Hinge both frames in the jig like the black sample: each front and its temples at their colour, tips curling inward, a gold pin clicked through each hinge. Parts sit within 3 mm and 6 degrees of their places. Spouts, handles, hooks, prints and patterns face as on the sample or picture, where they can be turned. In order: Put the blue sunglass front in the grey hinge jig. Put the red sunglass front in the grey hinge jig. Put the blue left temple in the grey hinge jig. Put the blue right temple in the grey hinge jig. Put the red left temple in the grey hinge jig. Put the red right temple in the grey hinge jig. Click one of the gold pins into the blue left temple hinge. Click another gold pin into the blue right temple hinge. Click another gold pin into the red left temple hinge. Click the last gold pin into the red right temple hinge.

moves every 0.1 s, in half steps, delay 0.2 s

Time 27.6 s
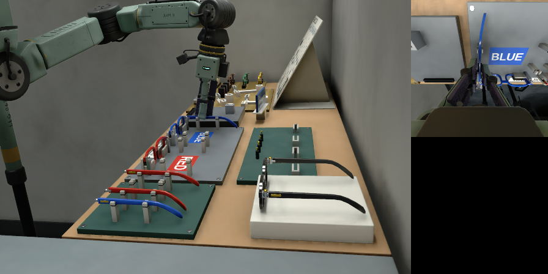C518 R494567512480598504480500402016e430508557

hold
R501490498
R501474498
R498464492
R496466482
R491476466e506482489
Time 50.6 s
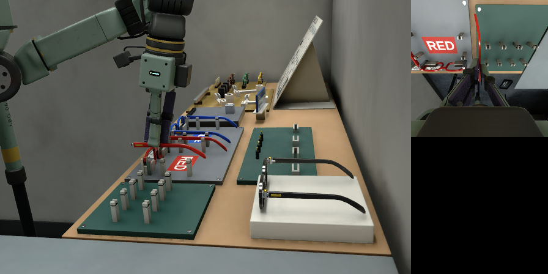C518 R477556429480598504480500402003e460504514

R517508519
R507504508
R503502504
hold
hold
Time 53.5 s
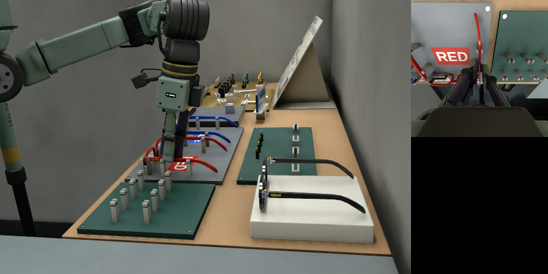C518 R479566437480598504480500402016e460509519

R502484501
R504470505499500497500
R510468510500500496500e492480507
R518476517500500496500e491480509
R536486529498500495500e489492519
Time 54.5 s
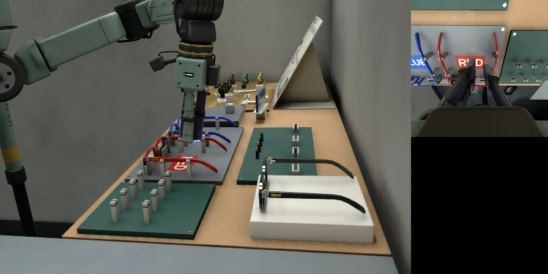C518 R493560448487599503480500402016e456506526

R581502572499500490500e488500521
R579500568499500490500
R580500567499500490500
R580504567499500490500
R569512561500500491500e501510503
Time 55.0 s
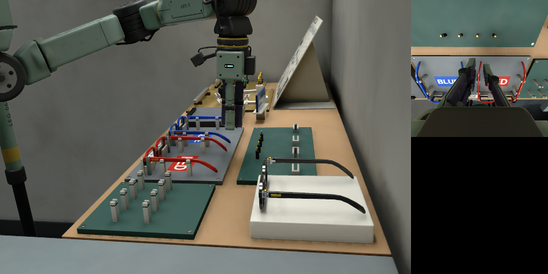C518 R514560467495600501480500402016e454509531

R554520548499500493500e501508503
R536520529
R521518516
R508514507
R504506502
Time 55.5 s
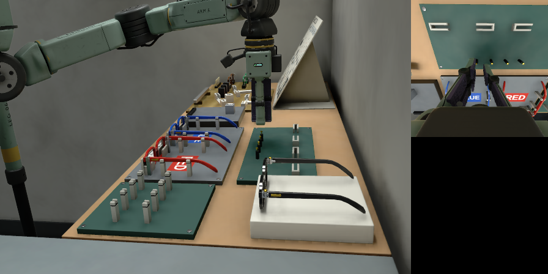C518 R529564480500600499480499402016e455512531

hold
hold
hold
hold
hold
R500512500
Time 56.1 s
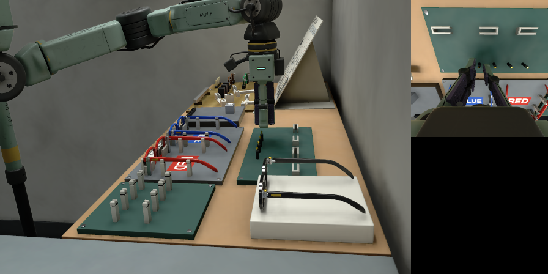C518 R530565480500600500480500402016e455512531

R498522499
R500522500
R500516500
R499510502
hold
R500500500
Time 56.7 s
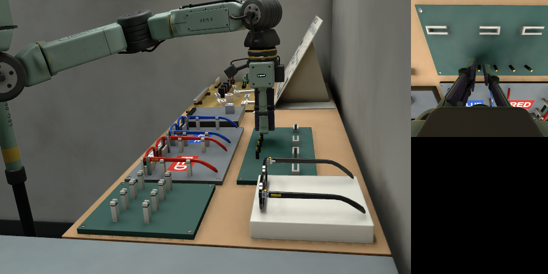C518 R529569480500600500480500402016e455515532

R500500500500500500484
R500500500
hold
hold
hold
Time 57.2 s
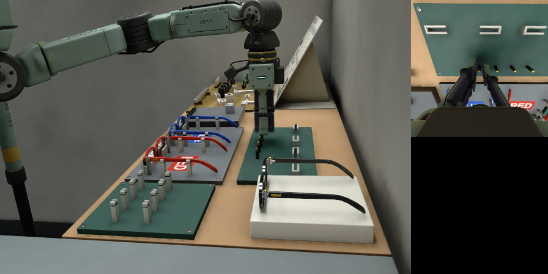C518 R529570480500600500480500402009e455515532

hold
R500496500
R500482500
R500464500
R494456503
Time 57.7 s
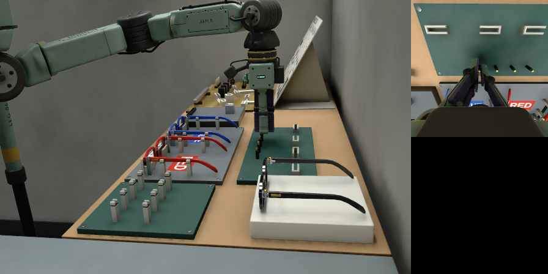C518 R529568480500600500480500402004e455514532

R485458510e489472508
R471468523
R456482535
R437492548
R424498559e436490574
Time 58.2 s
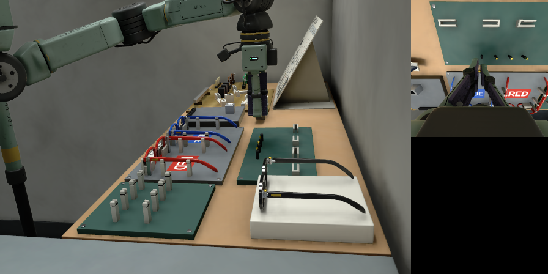C518 R524559485501600500480500402004e450509537

R418498562
R414498565
R417500564
R419502565e420498559
R424504559e423496549
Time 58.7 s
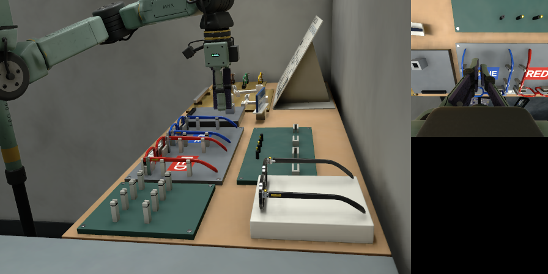C518 R502558501501600500480500402004e431508557

R438506546
R458508531
R475506521
R487502511
R495500504
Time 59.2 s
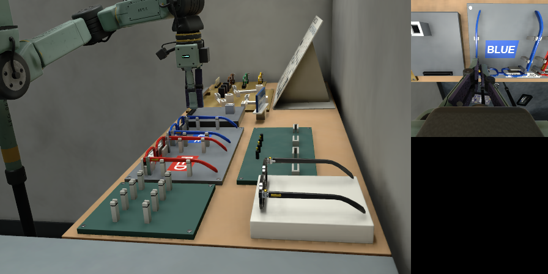C518 R488560512500600500480500402004e415509566

hold
hold
R500500500
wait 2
R492506502
R484514505
R485514503
R493512501
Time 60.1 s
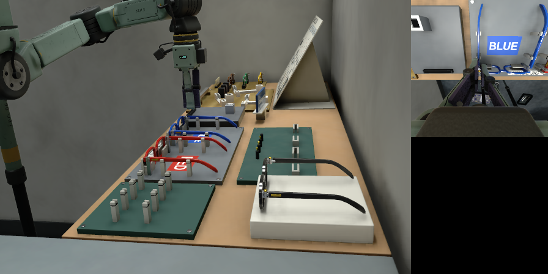C518 R486561513500600500480500402004e413510567

R497512501
R500510500
R500508500
R500508500
R500506500
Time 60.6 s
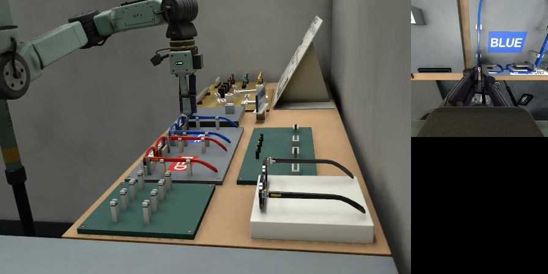C518 R484564513500600500480500402004e413511568

hold
hold
R500502500500500500510
R500502500500500500503
R500496500
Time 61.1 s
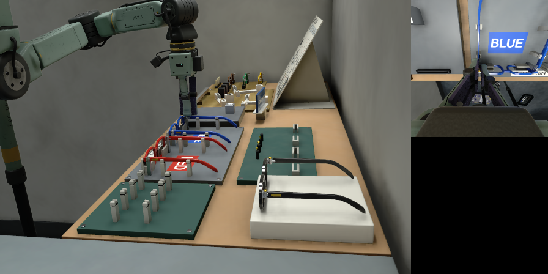C518 R484565513500600500480500402004e413512568

R500486500
R500484504e496486498
R499494513
R500502516
R501508507
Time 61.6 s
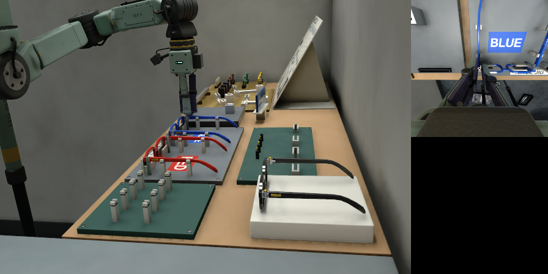C518 R484563514500600500480500402008e412511568

R499510502
R500512500
R500512500
hold
R500504500
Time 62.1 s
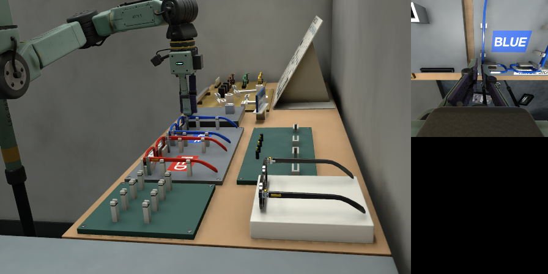C518 R484565516500600500480500402008e411512569

hold
hold
R502490496500500500508
R506476494
R516472484
R525480471
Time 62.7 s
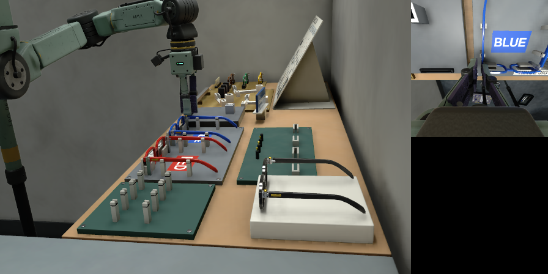C518 R485563515500600499480499402011e412512569

R541490454e553484470
R555498441e568486460
R562502433e574492452
R565502428
R566502426
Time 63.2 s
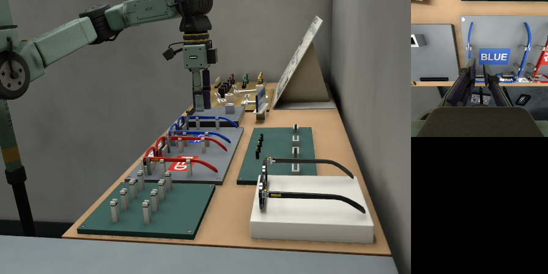C518 R497560502500600500480500402016e427508559

R566502426
R566502426e570498431
R564502430e561496431
R558502436
R548508446
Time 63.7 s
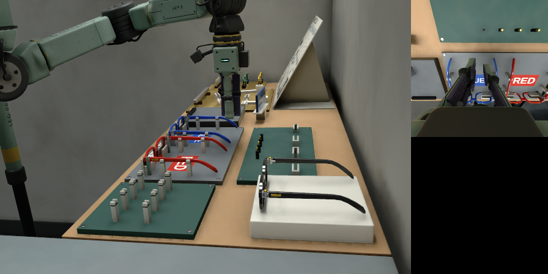C518 R514560483499600500480500402016e446508542

R535512462
R527518472
R518518480
R512516486
R507510495
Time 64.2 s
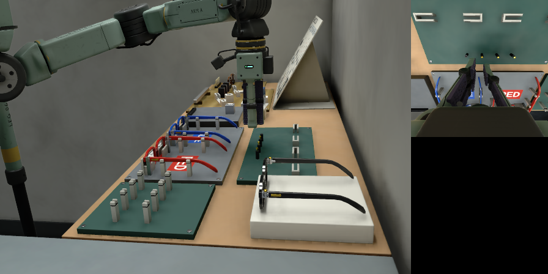C518 R523563473500600500480500402016e454510532

R504506497
hold
hold
hold
hold
hold
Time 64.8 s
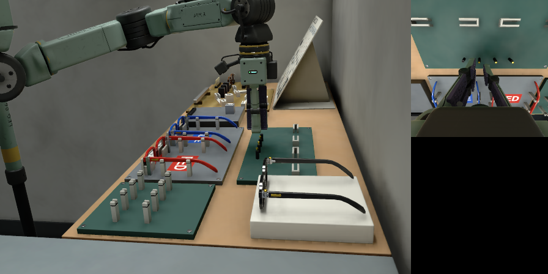C518 R524565472500600500480500402016e455512530

R500510500
R500520500
R500522500
R500516500e499500502
R500510500
hold
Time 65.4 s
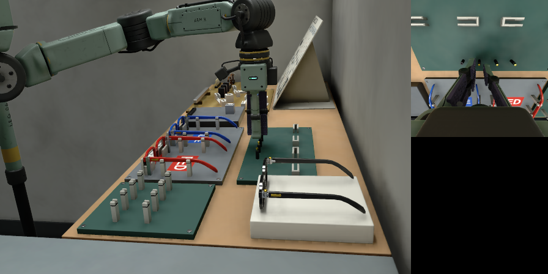C518 R524569472500600500480500402016e456513530

hold
R500500500500500500484
hold
hold
hold
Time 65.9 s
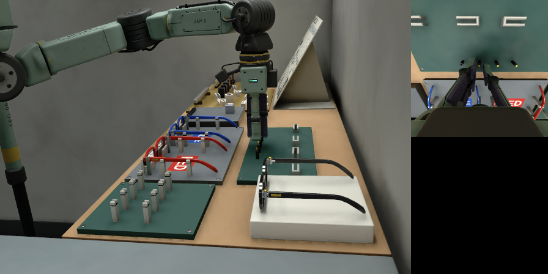C518 R524570472500600500480500402009e455513530

hold
hold
R500496500
R500482500
R498468499
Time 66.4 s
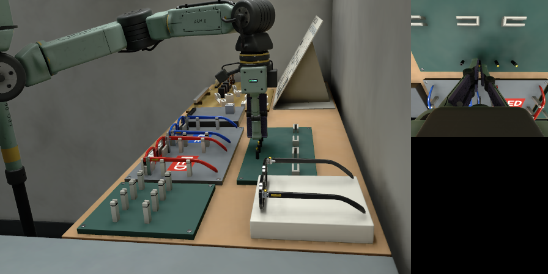C518 R524569472500600500480500402004e455513530

R493460501
R486460504
R476468507
R463478509e480480523
R442490514e469482540
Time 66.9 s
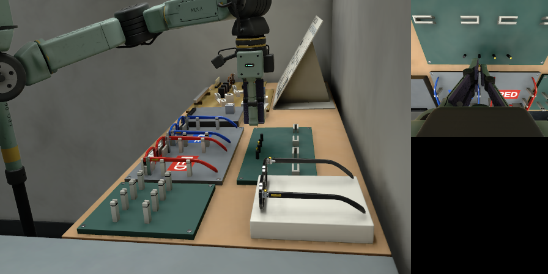C518 R521560472500600500480500402004e454509532

R425496516e460488551
R412498518e453492556
R406500521e449492556
R403500522e447494555
R406500521e447496551
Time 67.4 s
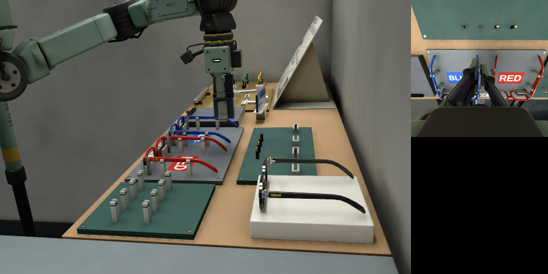C518 R504559476501600500480500402004e445506542

R417504518e453498540
R433506514e462500532
R453506511
R472506505
R485504503
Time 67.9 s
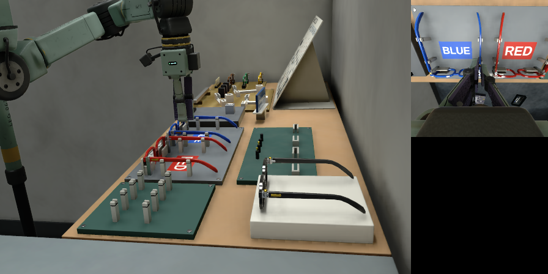C518 R481559481501600500480500402004e430505556

R495502502
hold
hold
hold
hold
hold
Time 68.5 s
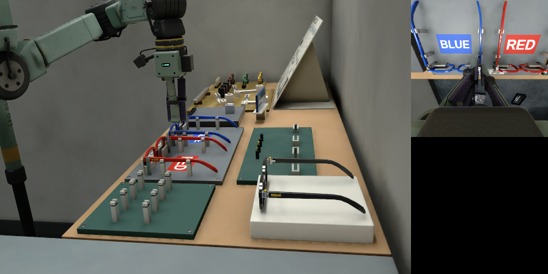C518 R480560482500600500480500402004e429505557

R487504502
R475510504
R474512506
R485512503
R493512501
R497512501
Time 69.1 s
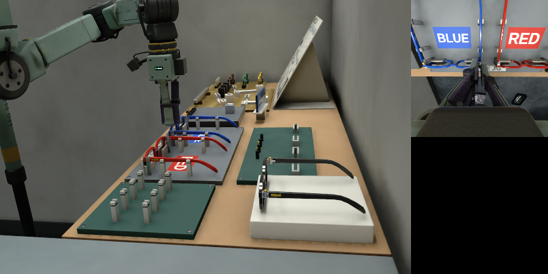C518 R475562483500600500480500402004e427506559

R499510502
R500510500
hold
hold
hold
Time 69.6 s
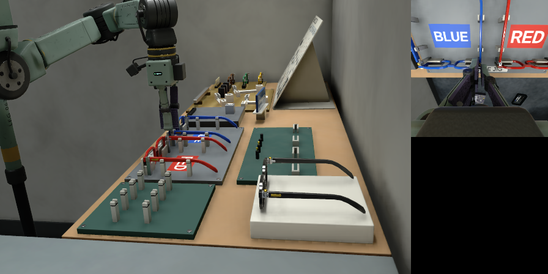C518 R475565483500600500480500402004e427508559

hold
R500500500500500500510
R500500500500500500503
R500496500
R500488500e497488496
R498486495
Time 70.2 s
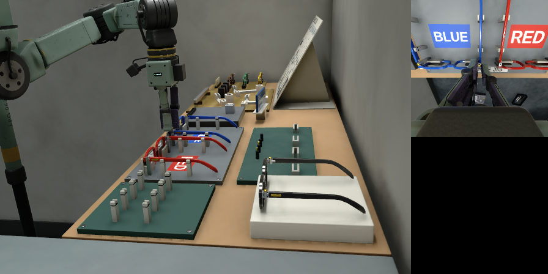C518 R475565483500600500480500402008e427508559

R495492488
R493502487
R497508494
R499510497
R500512500
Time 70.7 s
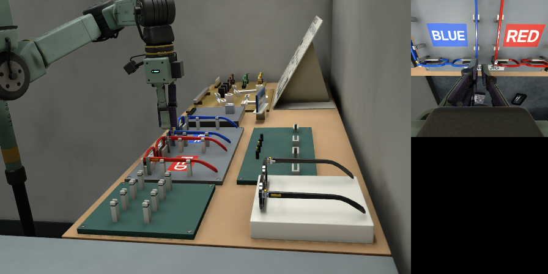C518 R474563481500600500480500402008e427506558

R500512500
hold
hold
R504490497500500500508
R509476496
R524472490
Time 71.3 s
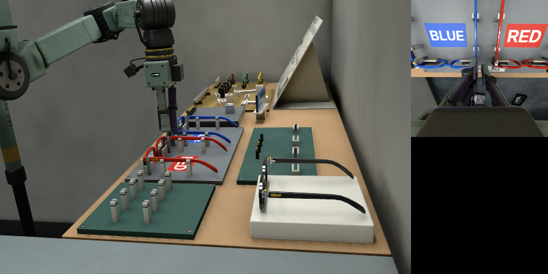C518 R474565481500600500480500402008e428506558

R540480485e528488474
R563492477e544492462
R580500471e556500453
R589502467500500500500e559504446
R594502465e560506441
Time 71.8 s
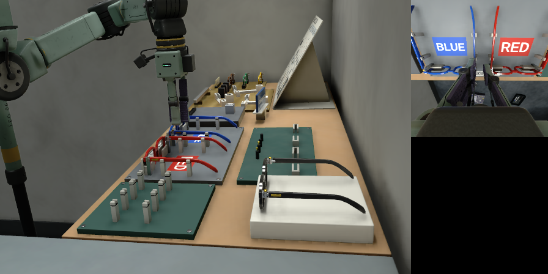C518 R485560476500600500480500402016e437505550

R594502465e556508440
R594502465e554510436
R593504467e551510432
R588504469e547512432
R572512473e535514444
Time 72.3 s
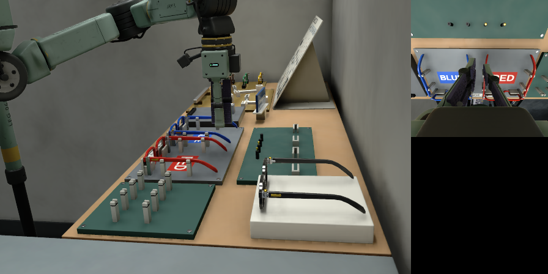C518 R510560467499600500480500402016e452507533

R554520480e526514457
R536522488
R522518494
R511512497
hold
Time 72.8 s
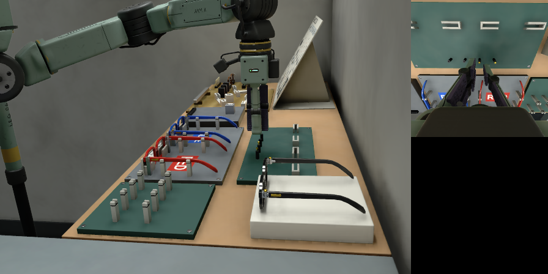C518 R525564462499600500480500402016e459510522

hold
hold
hold
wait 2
R500512500
R500522500
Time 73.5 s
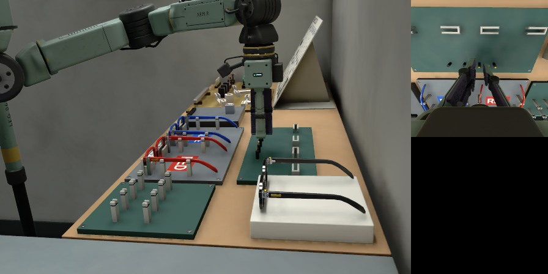C518 R526565461500600500480500402016e459511522

R500524500
R500516500
R500508500
R500504500
hold
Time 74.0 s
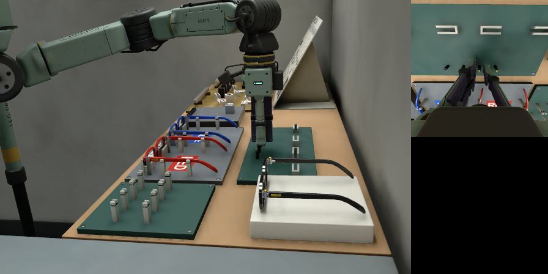C518 R526569462500600500480500402016e459513523

R500500500500500500484
hold
hold
hold
hold
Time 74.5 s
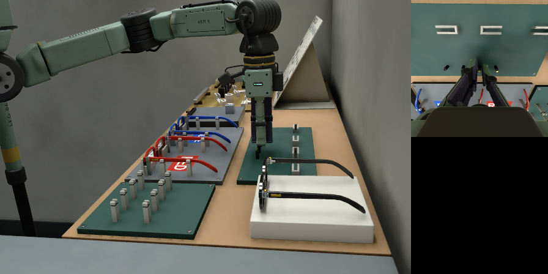C518 R526570462500600500480500402004e459513523

hold
R500492500
R500476500
R496462500
R488456500e492472502
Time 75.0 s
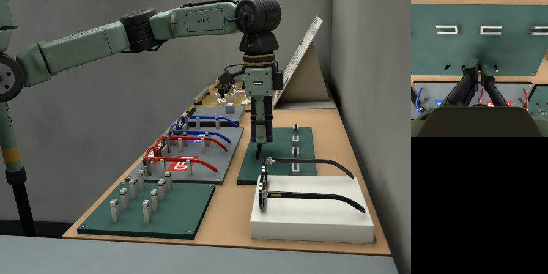C518 R526567462500600500480500402004e459512523

R477462504
R461474508
R443486512
R423492515e467486552
R409498516e459484557
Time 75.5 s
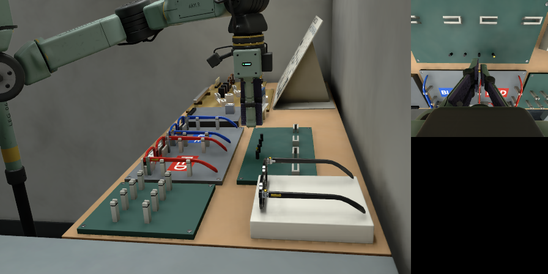C518 R517559463501600500480500402004e455507528

R404498518e457488558
R405500519e457492554
R405500519e456494551
R411502517e458494543
R424504513e465496535
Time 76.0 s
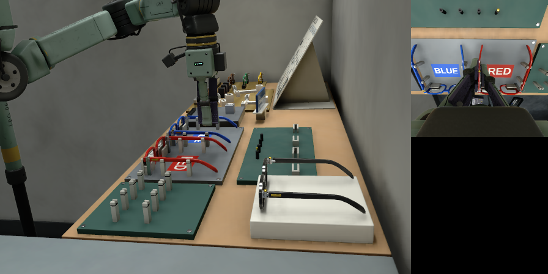C518 R492559468501600500480500402004e443504544

R444506510e475498525
R462506507
R480504503
R490502501
hold
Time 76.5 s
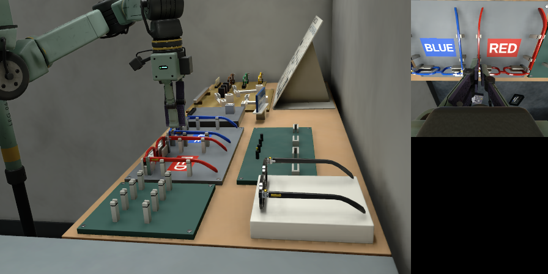C518 R479560470500600500480500402004e436503550

hold
hold
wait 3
R492508502
R486514504
R489514503
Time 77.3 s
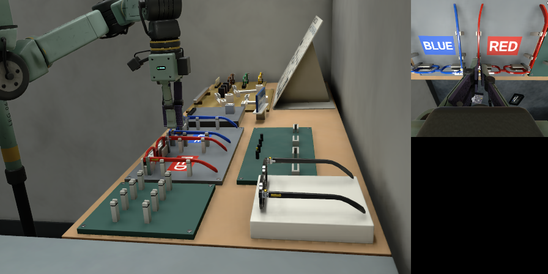C518 R478560470500600500480500402004e436503550

R495512502
R497512501
R500510500
R500510500
R500508500
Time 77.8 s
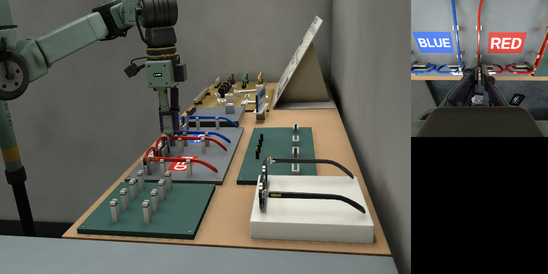C518 R476564471500600500480500402004e436505552

hold
R500502500
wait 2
R500500500500500500510
R500500500500500500503
R500496500
R500488500
R500486504
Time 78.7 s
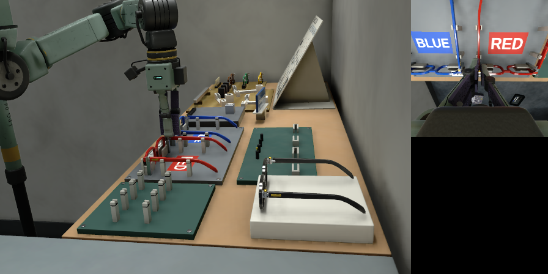C518 R476565471500600500480500402004e436506552

R499494513
R501502514
R501508507
R499510502e497498501
R500512500
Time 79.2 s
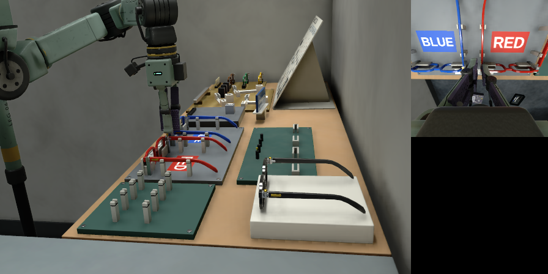C518 R476563473500600500480500402008e434506553

R499510502
hold
hold
hold
R503490499502502501508
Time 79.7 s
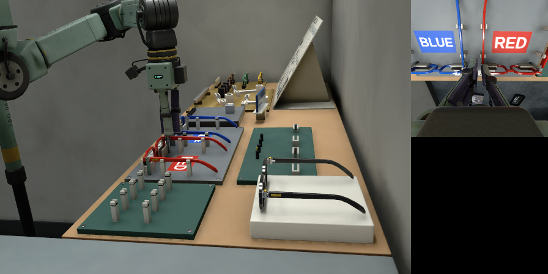C518 R476565473500600500480500402008e434506553

R509476496
R525472488500500500500
R540480481
R561492472e541496459
R579500464e549498447
